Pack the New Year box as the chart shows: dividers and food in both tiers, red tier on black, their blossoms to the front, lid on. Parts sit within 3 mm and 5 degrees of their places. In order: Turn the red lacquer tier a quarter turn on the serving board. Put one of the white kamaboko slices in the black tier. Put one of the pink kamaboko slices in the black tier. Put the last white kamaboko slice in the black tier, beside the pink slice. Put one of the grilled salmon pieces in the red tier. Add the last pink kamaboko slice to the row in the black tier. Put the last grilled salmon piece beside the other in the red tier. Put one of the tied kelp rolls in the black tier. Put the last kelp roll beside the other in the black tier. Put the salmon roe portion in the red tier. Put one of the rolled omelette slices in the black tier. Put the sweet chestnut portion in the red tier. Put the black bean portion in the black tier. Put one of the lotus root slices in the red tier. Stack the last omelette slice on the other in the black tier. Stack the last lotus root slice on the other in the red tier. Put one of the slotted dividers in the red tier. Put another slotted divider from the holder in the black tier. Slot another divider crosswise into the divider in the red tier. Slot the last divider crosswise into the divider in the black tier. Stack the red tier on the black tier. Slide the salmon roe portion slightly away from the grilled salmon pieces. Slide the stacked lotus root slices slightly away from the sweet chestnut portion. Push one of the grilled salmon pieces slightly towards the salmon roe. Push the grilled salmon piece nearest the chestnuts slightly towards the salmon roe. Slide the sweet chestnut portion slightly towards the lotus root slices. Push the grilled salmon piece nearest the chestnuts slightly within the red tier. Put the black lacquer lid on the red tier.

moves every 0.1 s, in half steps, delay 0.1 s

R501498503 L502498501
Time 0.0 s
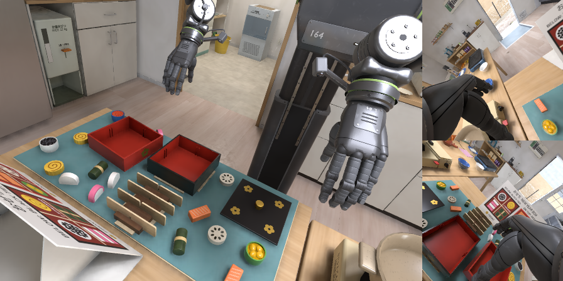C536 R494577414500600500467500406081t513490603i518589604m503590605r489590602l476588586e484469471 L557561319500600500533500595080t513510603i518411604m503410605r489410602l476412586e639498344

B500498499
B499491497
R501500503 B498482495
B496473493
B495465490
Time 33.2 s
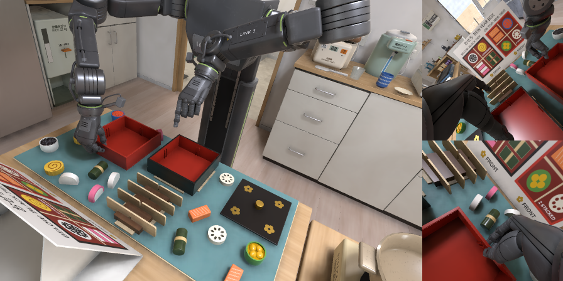C536 R439628395517590540476543413005t513529605i518548606m503545605r489540602l477542592e416544462 L499593397500600500548500588060t513511603i513412604m505463562r491466556l482467551e570514385

Rt500499499i500502500m500503500r500503500l500503500
Rt500495499i500507499m500507500r500506500l500505500
Rt500489499i500511499m500511500r500516501l500515500
Rt500491500i500509499r500513500
Rt500496501i500505500l500509500
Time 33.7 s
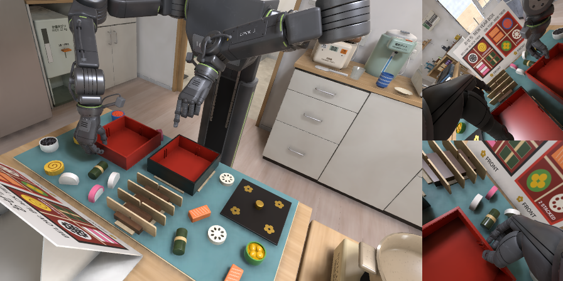C536 R439628395517590540476543413021t513522604i517556605m503554605r489551603l476552592e416544462 L499593397500600500548500588060t513511603i513412604m505463562r491466556l482467551e570514385

Rr500505499l500505500
Rt500501500l500503500
hold
R502494501
R502486501
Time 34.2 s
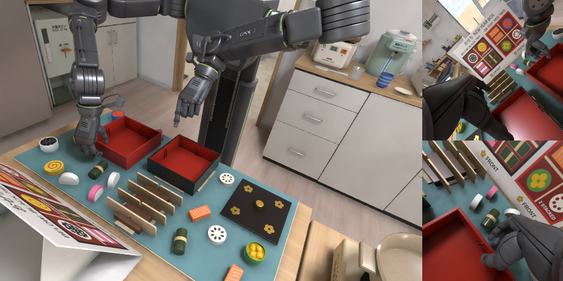C536 R439628395517590540476543413026t513520604i517559605m503558605r489559602l477560592e416544462 L499593397500600500548500588060t513511603i513412604m505463562r491466556l482467551e570514385

R501478498499498502500
R496468494496496503500
R486448470486488506500
R474428444473478509500
R459416412456466511500e500474500
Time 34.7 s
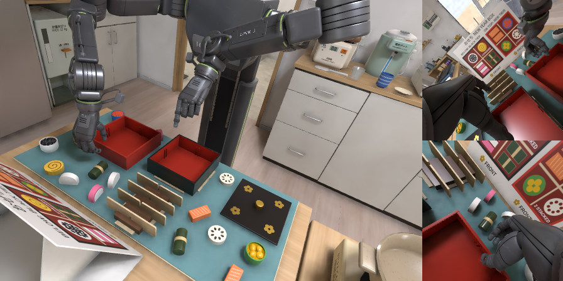C536 R438622392514592537479539411026t513520604i517559605m503558605r489559602l477561592e415540463 L499593397500600500548500588060t513511603i513412604m505463562r491466556l482467551e570514385

R448414391446458513500
R446430390444458512500
R452448404451464509500
R467472436466474505500
R482488464479486503500
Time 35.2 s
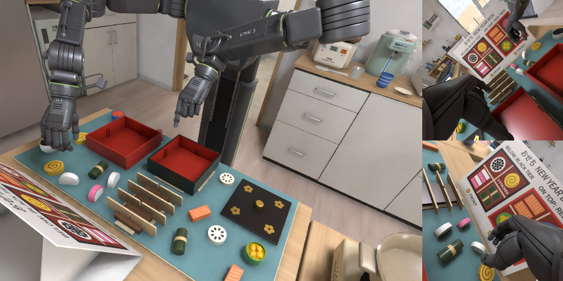C536 R428608371501600507502507400026t513520604i517559605m503558605r489559602l477561592e416541462 L499593397500600500548500588060t513511603i513412604m505463562r491466556l482467551e570514385

hold
hold
R500498500
hold
hold
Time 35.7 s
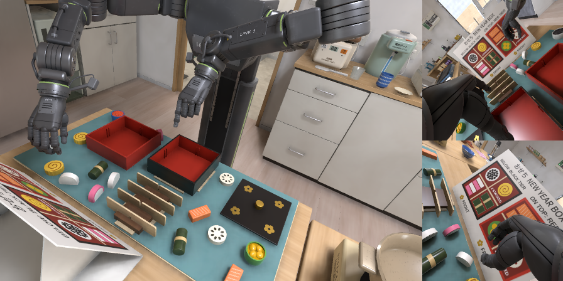C536 R426607368500600500506500400026t513520604i517559605m503558605r489559602l477561592e416542462 L499593397500600500548500588060t513511603i513412604m505463562r491466556l482467551e570514385

hold
Ri500501500
Rt499493502i499509502m501494497r501496498l501499500
Rt500482501i498520501m501482482r501484489l503488496
Rt500476500i496525499m501481469r502475472l506475483
Rt500476498i496521497m502486464r502480463l505474468
Rm502495478r501491469l504486466
Rm500499488r501499481l501497476
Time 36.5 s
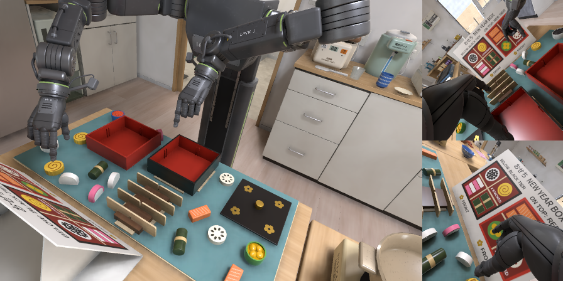C536 R426607368500600500506500400055t512494604i513586605m505537570r491534569l483534569e416542462 L499593397500600500548500588060t513511603i513412604m505463562r491466556l482467551e570514385

Rm500500495r500500492l500500488
Rr500500496
hold
Rr500500499l500500499
hold
Rt501504501i500499500
R501510503t501511501i500493501 L511500492500504500500
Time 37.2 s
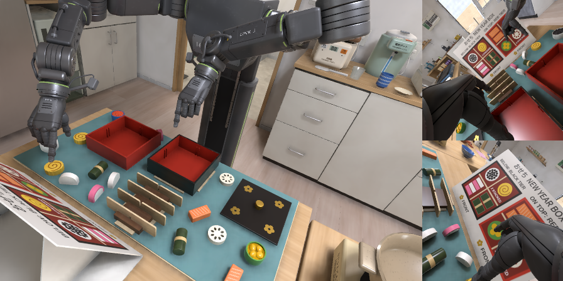C536 R426607368500600500506500400060t512489603i513587604m505537562r492534556l482533550e416542462 L499593397500600500548500588060t513511603i513412604m505463562r491466556l482467551e570514385

R501528503t500516501i500488501 L525500477500510500500
R503558504t500513500i500490499 L557500450500522500500
R504588502t500512500i500494499e521550481 L591500427500534500500e680556522
R504594502501500503500t500513500i500494499 L623510412500544500500e727596548
R505582503t500514500i500490500 L647524409499548502500e738618583
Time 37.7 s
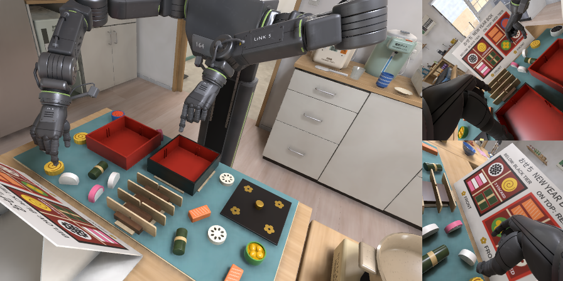C536 R426618368501600500506500400034t513508604i513573605m505537562r492534556l482533550e418548460 L508593389500600501559499581060t513511603i513412604m505463562r491466556l482467551e594521388

R504552502t500511500i500489500 L661544418497550501500e710618611
R503526504t500507500i500488500 L665558431497548501500
Rt500502500i500495500 L644558450497542501500
R498502504t500502500i500495500 L611546467497532501500
Rt500504499i500495499 L569528483
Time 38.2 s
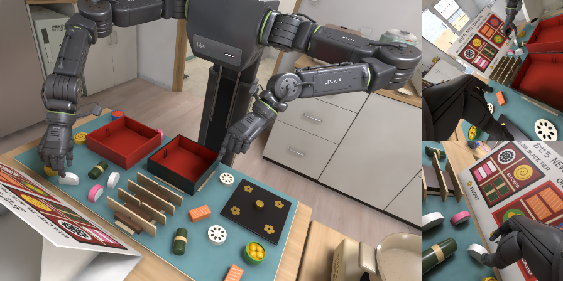C536 R427626368499600501506501400015t513521605i513559606m505537562r492534556l482533550e420552459 L539602374499600501582500557060t513511603i513412604m505463562r491466556l482467551e629539410

Rt500499500i500499500 L535514493498510499500
Rt500499500i500499500
Rt500499500
hold
hold
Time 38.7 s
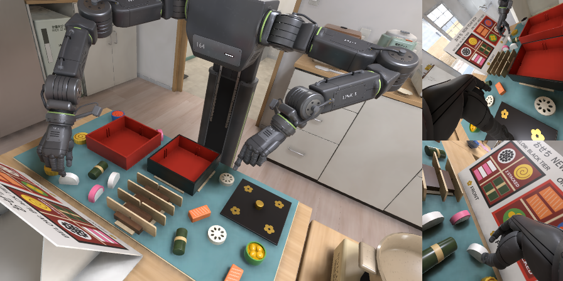C536 R427627368499600501506501400012t513522604i513557605m505537562r492534556l482533550e420552459 L545605372500600500586500552060t513511603i513412604m505463562r491466556l482467551e631541413

hold
hold
L498498504
hold
L498498504
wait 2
R500512504498500499500
R500524504
R499538506
R498542504
